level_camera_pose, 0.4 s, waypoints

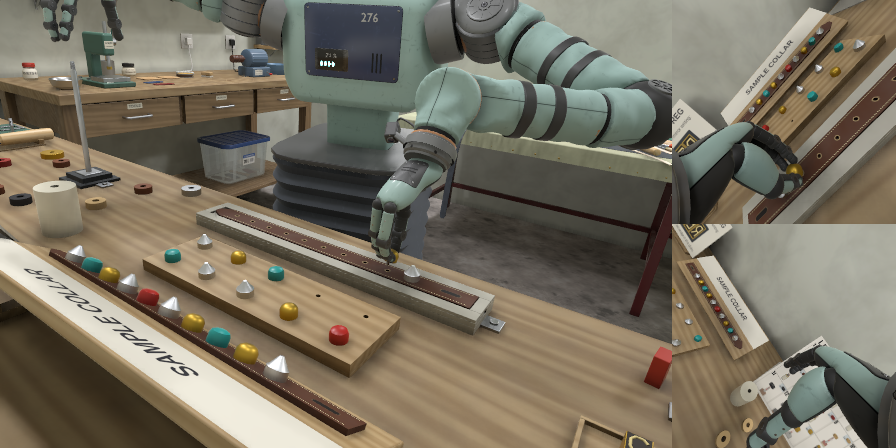R -345 23 702, 0 100 0, -34 0 -94, 81, tips 13 -10 103, 18 89 104, 3 90 105. L 82 248 519, 0 100 0, 57 0 82, 11, tips 13 -24 104, 21 -47 105, 5 -49 105. Camera 299, 2 39 92, 100 -6 0
R414506426500600500466500406081t500500500i500500500m500500500 L520562380500600500557500582011t500500500i500500500m500500500

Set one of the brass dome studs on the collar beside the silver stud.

L521565380500600500557500582000t501489497i499505498m500507497
